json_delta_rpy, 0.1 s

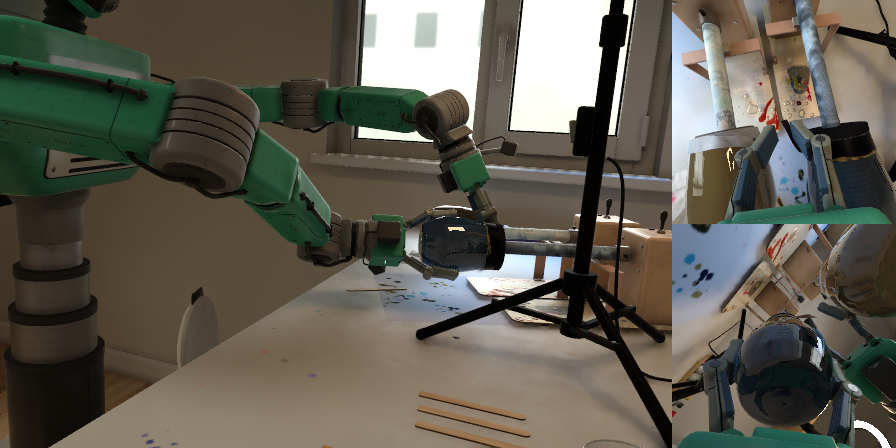R 692 20 871, 100 10 0, -5 54 84, 88. L 763 89 889, 47 -4 -88, 10 -99 10, 19. Camera 602 -862 1052, -11 98 -18, 99 12 5

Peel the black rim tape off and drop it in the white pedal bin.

{"right": {"grip": 0.68}, "left": {"position": {"x": -0.3, "y": -0.4, "z": -0.6}}}
